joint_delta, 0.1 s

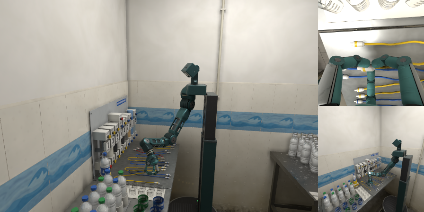R joints -47 31 73 46 -103 94, 332 401 52, -5 7 -100, 80 -59 -8, 11, tips 0 -11 135, 9 5 134, -17 10 136. Torso joints 708. Base. Camera 140 1747 849, 11 -97 -20, -99 -11 1

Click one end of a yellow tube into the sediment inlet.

R533510566471450394489t500509492i486492489m521488486 B500500500
